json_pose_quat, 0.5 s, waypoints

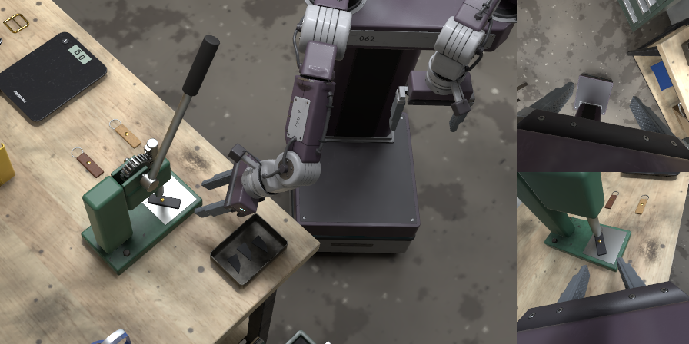R 507 -460 86, -13 -66 -74, -98 19 0, 55. L 406 -29 236, 0 0 -100, 0 -100 0, 110. Camera 1239 -423 1528, -48 4 -87, 0 100 5
{"right": {"position": [0.507, -0.460, 0.086], "rotation": [0.277, 0.593, -0.721, 0.229], "gripper": 0.055}, "left": {"position": [0.406, -0.029, 0.236], "rotation": [0.001, -1.000, 0.000, 0.001], "gripper": 0.110}}

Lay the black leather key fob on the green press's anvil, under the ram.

{"done": true}
